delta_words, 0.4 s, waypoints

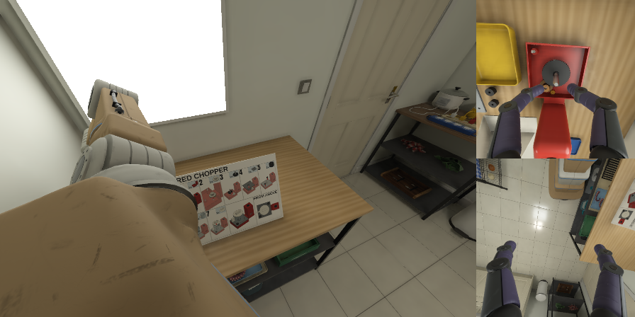R 411 162 9, 0 100 0, -54 0 84, 126, tips 0 -74 146, 0 74 147. L -445 613 464, 0 100 0, -43 0 90, 37, tips 0 27 146, 0 -27 146. Base. Head 57 40. Camera 722, 0 65 76, 100 0 0

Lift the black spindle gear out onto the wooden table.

R right 0 tipaway 0 L left 1 down 18 away 2 tipaway 0 close 9t500496500i500505500 B500500500
